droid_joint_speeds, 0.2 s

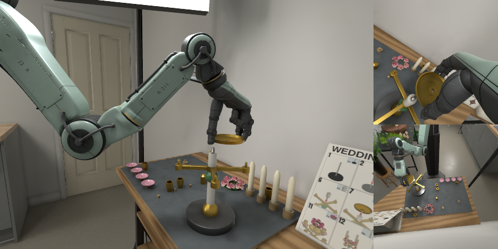R joints 31 28 108 15 -101 -17, 626 -241 1144, 1 0 -100, 99 -10 1, 92, tips 19 -1 150, 30 110 150, 8 112 150, -14 51 67. Torso joints 783. Base. Camera 211 -643 1277, 55 82 -18, 83 -55 3

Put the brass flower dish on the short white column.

[0.23, -0.14, 0.21, 0.14, -0.11, -0.14, 0.33, 0.000, 0.000, 0.000, 0.000, 0.000, 0.000, 0.000, 0.000, 0.000, 0.000, 0.000, 0.000, 0.000, 0.000, 0.000, 0.00]
